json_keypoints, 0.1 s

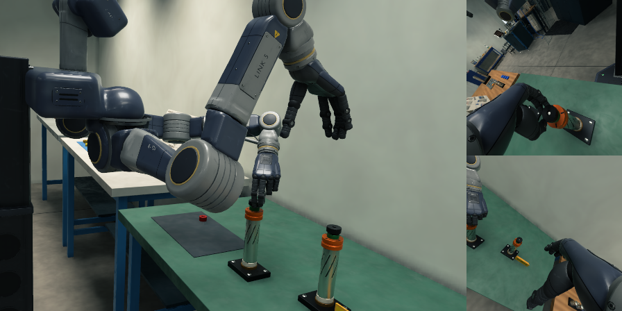R 375 -463 461, 0 0 -100, 100 0 0, 96, tips 15 -12 123, 21 106 124, 4 106 125, -13 107 122, -28 104 102. L 507 -146 214, 0 -1 -100, 63 78 -1, 14, tips 3 -34 121, 23 -66 126, 6 -58 123, -10 -43 56, -22 -42 51. Base. Camera -160 -1034 549, 53 83 -19, 85 -53 8
{"right": {"points": [375.6, -463.1, 581.2, 317.2, -462.6, 461.4, 433.2, -462.6, 461.0], "thumb": [15.0, -12.0, 123.1], "index": [21.1, 105.6, 124.2], "middle": [4.0, 106.2, 125.3], "ring": [-12.5, 106.7, 121.6], "little": [-28.2, 104.4, 102.2]}, "left": {"points": [506.3, -145.0, 333.7, 517.4, -133.4, 213.6, 496.4, -159.5, 213.8], "thumb": [3.4, -33.6, 120.7], "index": [23.1, -66.0, 125.6], "middle": [6.0, -58.3, 123.4], "ring": [-10.1, -42.6, 55.7], "little": [-22.0, -42.2, 50.8]}, "base": [0.0, 0.0, 0.000]}

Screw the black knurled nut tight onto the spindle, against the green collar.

{"right": {"points": [374.4, -460.3, 582.5, 316.1, -460.0, 462.7, 432.1, -460.0, 462.4]}, "left": {"points": [504.7, -139.1, 333.9, 510.3, -131.0, 213.9, 497.7, -146.5, 214.0], "thumb": [16.4, -47.6, 116.7], "index": [22.0, -50.1, 120.7], "middle": [6.0, -53.3, 120.4], "ring": [-10.6, -42.2, 56.1], "little": [-21.7, -42.2, 50.8]}}
